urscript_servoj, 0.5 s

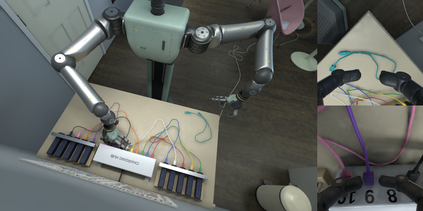R joints 85 26 -107 89 -57 -23 55, 632 -111 42, 39 3 -92, -7 100 1, 21, tips 0 -19 129, 23 103 128, 0 19 130, -23 103 129. L joints 76 121 -88 125 -67 11 -42, 259 516 141, 18 -20 -96, 73 68 -1, 25, tips 0 22 129, 23 -103 129, 0 -20 131, -23 -100 131. Torso joints 769. Base. Camera 764 182 966, -46 -8 -89, -26 96 5
servoj([1.4864, 0.4599, -1.8679, 1.5576, -1.0030, -0.4094, 0.9678]) # right
rq_move(212) # right
set_thumb([0.000, -0.019, 0.129]) # right
set_index([0.023, 0.103, 0.128]) # right
set_middle([0.000, 0.019, 0.130]) # right
set_ring([-0.023, 0.103, 0.129]) # right
servoj([1.3345, 2.1069, -1.5359, 2.1739, -1.1650, 0.1913, -0.7353]) # left
rq_move(205) # left
set_thumb([0.000, 0.022, 0.129]) # left
set_index([0.023, -0.103, 0.129]) # left
set_middle([0.000, -0.020, 0.131]) # left
set_ring([-0.023, -0.100, 0.131]) # left
set_torso([0.769])
set_base([0.000, 0.000, 0.0000])

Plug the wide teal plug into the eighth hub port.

servoj([1.5671, 0.5096, -1.8137, 1.6612, -1.1159, -0.3784, 1.0399]) # right
rq_move(203) # right
set_thumb([0.000, -0.023, 0.129]) # right
set_index([0.023, 0.103, 0.129]) # right
set_middle([0.000, 0.020, 0.131]) # right
set_ring([-0.023, 0.102, 0.129]) # right
servoj([1.2939, 1.9152, -1.6898, 2.3075, -1.0322, 0.1601, -0.9585]) # left
rq_move(204) # left
set_ring([-0.023, -0.103, 0.128]) # left
set_base([0.000, 0.000, -0.0001])
